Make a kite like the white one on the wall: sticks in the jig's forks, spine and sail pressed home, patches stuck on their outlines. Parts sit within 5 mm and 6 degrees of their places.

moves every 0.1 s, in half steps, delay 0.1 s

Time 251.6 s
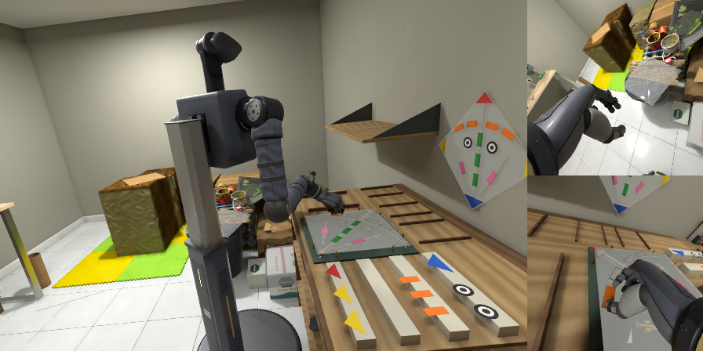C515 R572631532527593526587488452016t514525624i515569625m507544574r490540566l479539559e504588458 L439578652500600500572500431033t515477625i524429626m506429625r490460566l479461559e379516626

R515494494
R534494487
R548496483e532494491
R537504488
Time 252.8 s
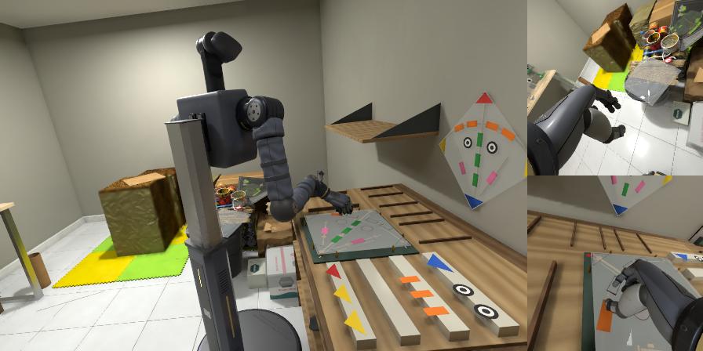C515 R581631529527593526587488452015t516526624i515569625m507544574r490540566l479539559e509587456 L439578652500600500572500431033t515477625i524429626m506429625r490460566l479461559e379516626

R503468450500510500500
R503482415500514500500t501500500e485482444
R504494393500520500500e479478433
R507498389499524498500e474478441
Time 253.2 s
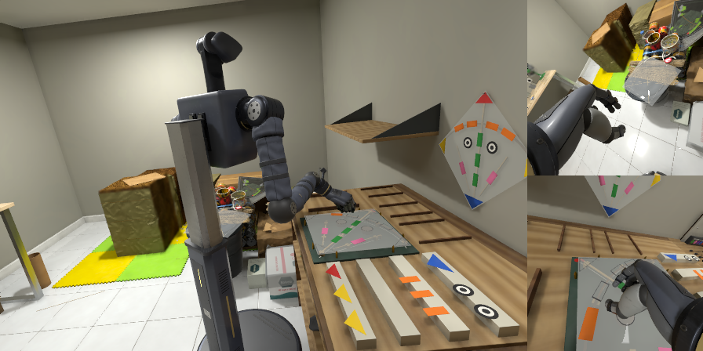C515 R581625516529593524583488445016t515525624i515569625m507544574r490540566l479539559e505584446 L439578652500600500572500431033t515477625i524429626m506429625r490460566l479461559e379516626

R505500390500530500500e468480454
R506498392500536500500e468482465
R506498392500544500500e468490482
R506498392500550500500e470498497
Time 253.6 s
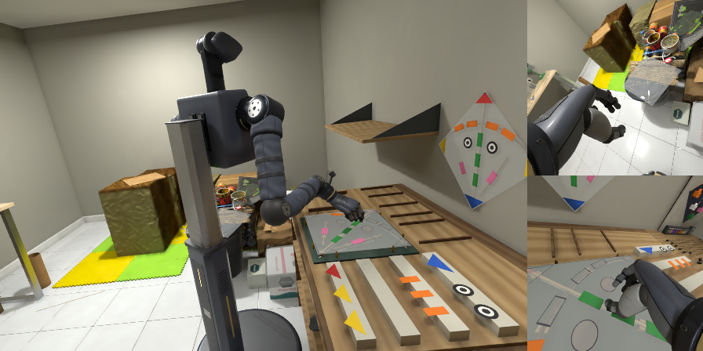C515 R583625492534593517568488427016t515525624i515569625m507544574r490540566l479539559e499580438 L439577652500600500572500431033t515477625i524429626m506429625r490460566l479461559e379516626

R504500393504558500500e472504512
R505500390507566500500e478510522
R505500390513574502500e490514531
R507500394517580502500e510512524
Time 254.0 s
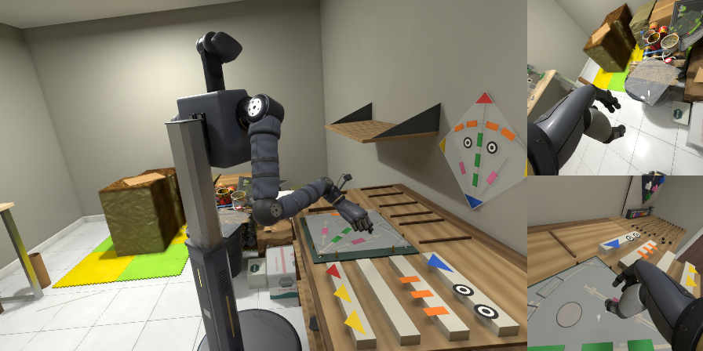C515 R584625468538592505530492405016t515525624i515569625m507544574r490540566l479539559e494582441 L439578652500600500572500431033t515477625i524429626m506429625r490460566l479461559e379516626

R506500396522584498500e523512524
R508498400525588495500e525518534
R507498405524588490500e526520548
R504498412524588486500e531518549
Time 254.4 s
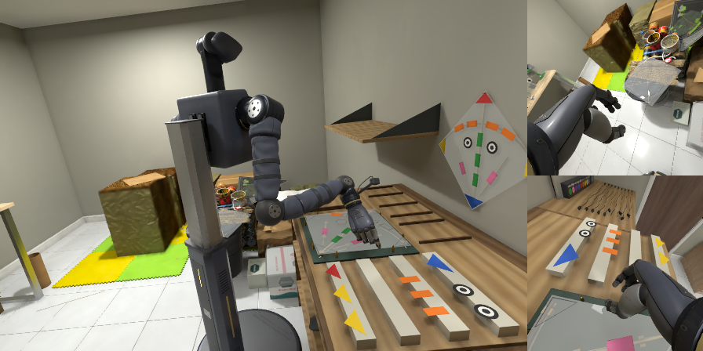C515 R585624448540591497476507403016t515525624i515569625m507544574r490540566l479539559e497584446 L439578652500600500572500431033t515477625i524429626m506429625r490460566l479461559e379516626

R502500417522586482500
R504500421520586479500
R505500423519586477500
R503502426518586475500
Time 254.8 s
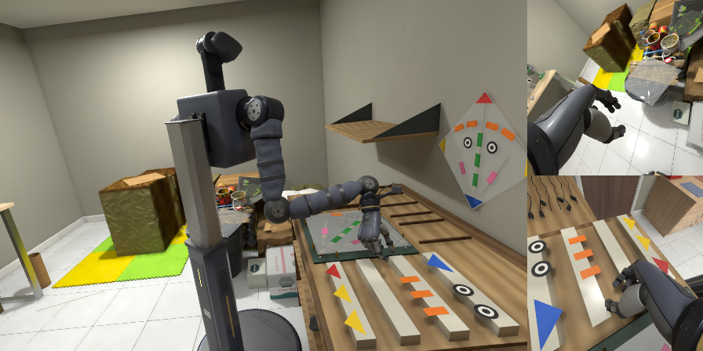C515 R587624427547587482422531446016t515525624i515569625m507544574r490540566l479539559e508588459 L439578652500600500572500431033t515477625i524429626m506429625r490460566l479461559e379516626

R504510432516580476500
R505518441514568480500e561498545
R503528466507540489500e547500549
R501536490502514496500e526500540
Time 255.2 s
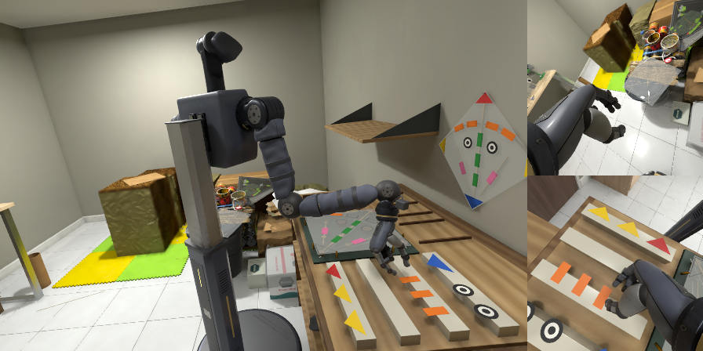C515 R587626414547583468412547493016t515525624i515569625m507544574r490540566l479539559e517588465 L439578652500600500572500431033t515477625i524429626m506429625r490460566l479461559e379516626

R506528499e516498528
R513516499e519496517
R512506500
hold
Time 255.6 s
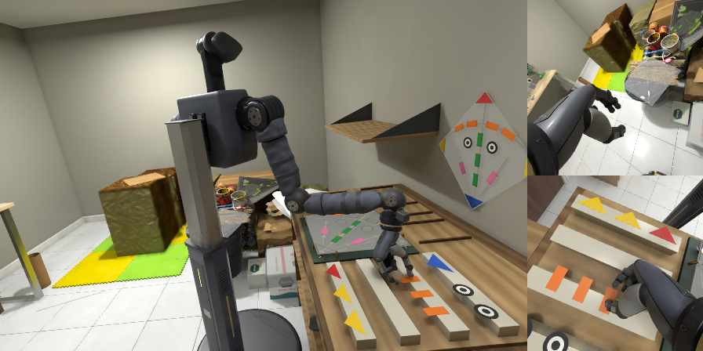C515 R589632413546582466413549500016t515525624i515569625m507544574r490540566l479539559e523588471 L439578652500600500572500431033t515477625i524429626m506429625r490460566l479461559e379516626

hold
hold
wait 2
R499500498t500504500i500496500
hold
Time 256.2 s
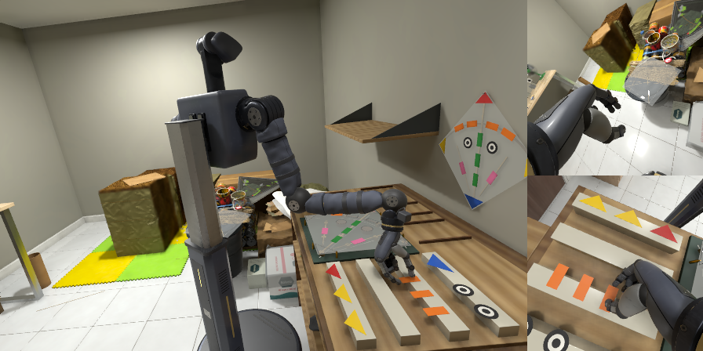C515 R589632413546582466413549499016t515525624i515569625m507544574r490540566l479539559e523587471 L439578652500600500572500431033t515477625i524429626m506429625r490460566l479461559e379516626

R499498498t500504500
R500496500t500504500i500496500
R500494500
R500494500t499503500i500496500
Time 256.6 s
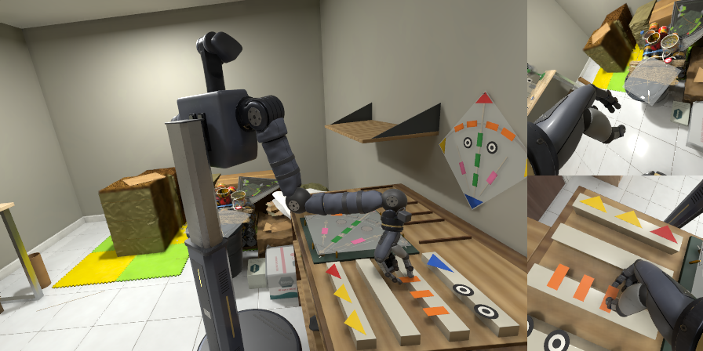C515 R589632413546582466413549499009t515530624i515565625m507544574r490540566l479539559e523587471 L439578652500600500572500431033t515477625i524429626m506429625r490460566l479461559e379516626

R500494500t499503500i500496500
R500494500t500503500i501496500
Rt500504500i500496500
R500496500t500504500i500496500
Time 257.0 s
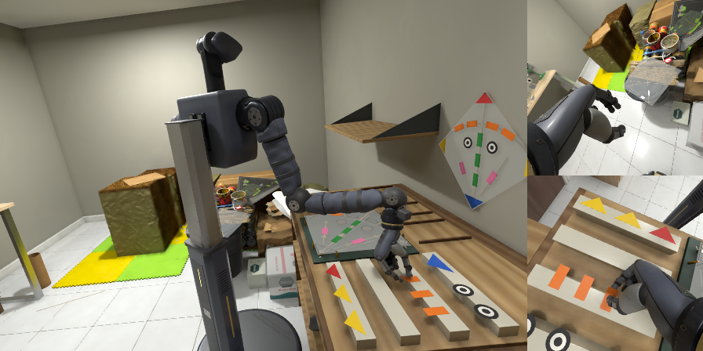C515 R589630413546582466413548499003t515534624i516560625m507544574r490540566l479539559e523587471 L439578652500600500572500431033t515477625i524429626m506429625r490460566l479461559e379516626

Rt500504500i500496500
Rt500504500i501496500
Rt500504500i501495500
R502498499t500504500i501496500
